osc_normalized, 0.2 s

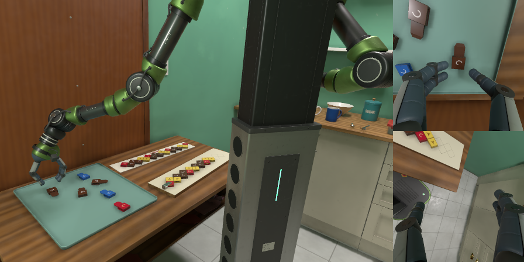R 202 -177 245, 56 0 -83, 72 -49 49, 126, tips 0 -75 146, 12 74 147, -12 74 147. L 225 728 60, 0 0 -100, -44 90 0, 38, tips 0 29 145, 12 -27 146, -12 -27 146. Base. Camera -775 474 570, 90 -30 -31, -30 -95 5

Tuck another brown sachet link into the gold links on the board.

[0.000, 0.000, 0.000, 0.000, 0.000, 0.000, -1.00, 0.000, 0.000, 0.000, 0.000, 0.000, 0.000, 0.000, 0.000, 0.000, 0.001, -0.007, -0.094, 0.009, 0.004, 0.000, 0.39, 0.000, 0.000, 0.000, 0.000, 0.000, 0.000, 0.000, 0.000, 0.000, 0.000, 0.000, 0.000]
